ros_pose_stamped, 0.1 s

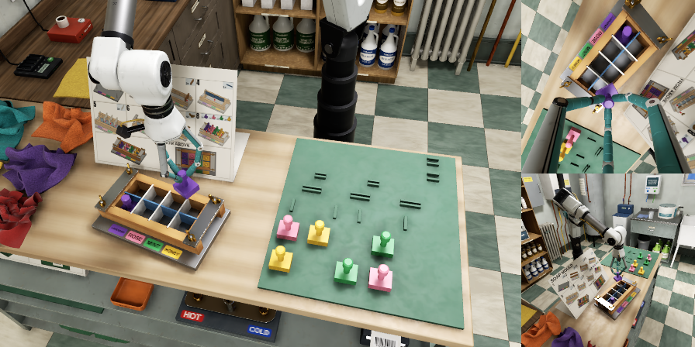R 90 -721 162, -1 1 -100, -54 84 2, 16, tips 0 -13 199, 12 7 199, -14 8 199. Base. Camera 708 -1007 914, -49 42 -76, 70 71 -6
pose: {position: {x: 0.0896, y: -0.7209, z: 0.1617}, orientation: {x: 0.280, y: -0.960, z: -0.008, w: 0.002}}
gripper: {position: 0.0161}
thumb: {thumb_x: 0.0000, thumb_y: -0.0130, thumb_z: 0.1986}
index: {index_x: 0.0124, index_y: 0.0072, index_z: 0.1990}
middle: {middle_x: -0.0139, middle_y: 0.0079, middle_z: 0.1988}
base: {forward: 0.0000, left: 0.0000, turn_left: 0.000}

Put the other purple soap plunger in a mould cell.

pose: {position: {x: 0.0170, y: -0.7571, z: 0.1608}, orientation: {x: 0.360, y: -0.933, z: -0.009, w: 0.002}}
gripper: {position: 0.0009}
thumb: {thumb_x: 0.0000, thumb_y: 0.0002, thumb_z: 0.1944}
index: {index_x: -0.0079, index_y: -0.0043, index_z: 0.1905}
middle: {middle_x: 0.0050, middle_y: -0.0020, middle_z: 0.1912}
base: {forward: 0.0000, left: 0.0001, turn_left: 0.000}
